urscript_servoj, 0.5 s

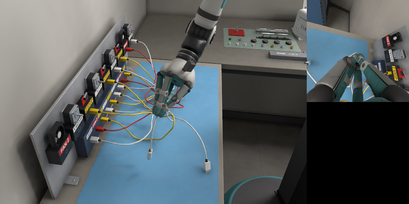R joints 6 42 120 -66 -42 129, 624 95 209, 55 56 -62, 54 -80 -24, 1, tips 0 -7 149, 8 -2 151, 4 7 151, -5 8 151, -8 -2 151. Torso joints 896. Camera 723 708 688, -10 -80 -59, -99 14 -1
servoj([0.1089, 0.7306, 2.0962, -1.1545, -0.7390, 2.2538])
rq_move(254)
set_thumb([0.000, -0.007, 0.149])
set_index([0.008, -0.002, 0.151])
set_middle([0.004, 0.007, 0.151])
set_ring([-0.005, 0.008, 0.151])
set_little([-0.008, -0.002, 0.151])
set_torso([0.896])

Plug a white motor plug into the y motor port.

servoj([0.0405, 0.9229, 1.9022, -1.2038, -0.7567, 2.2632])
rq_move(180)
set_thumb([0.000, 0.023, 0.128])
set_index([-0.034, 0.011, 0.119])
set_middle([-0.021, -0.029, 0.119])
set_ring([0.021, -0.029, 0.119])
set_little([0.034, 0.011, 0.119])
